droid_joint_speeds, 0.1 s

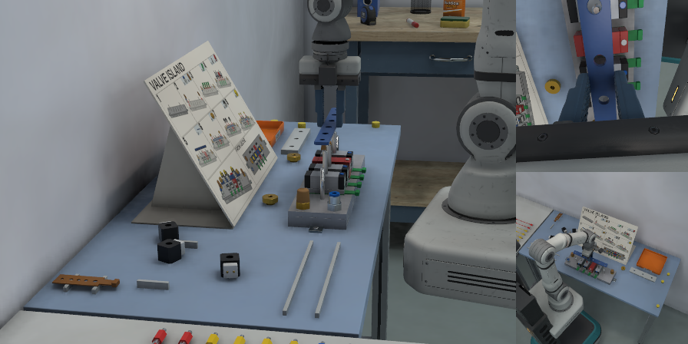R joints -1 -7 135 0 52 79, 364 6 150, 0 0 -100, -98 -22 0, 25. Torso joints 399. Camera -178 1516 566, 40 -86 -31, -91 -41 -2

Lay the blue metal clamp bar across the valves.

[-0.05, 0.00, 0.03, -0.03, -0.04, 0.07, 1.00, 0.000]
